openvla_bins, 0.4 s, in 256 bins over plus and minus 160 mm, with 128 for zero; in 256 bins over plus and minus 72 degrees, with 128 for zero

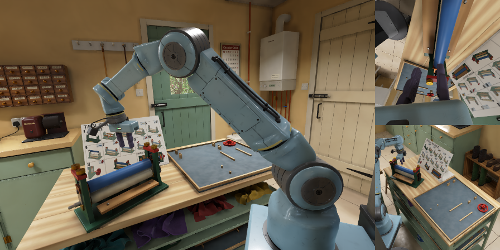R -241 71 655, 13 94 31, -91 -1 41, 33. Base. Camera 1291, -6 -98 -21

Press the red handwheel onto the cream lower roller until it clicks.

190 119 188 131 92 106 132 128 128 128
